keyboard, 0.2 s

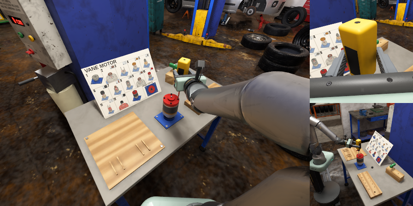R 119 341 528, -13 17 98, 99 0 13, 55. Base. Head 2 45. Camera 645, 0 71 71, 100 0 0

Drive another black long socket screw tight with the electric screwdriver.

> f1 x10
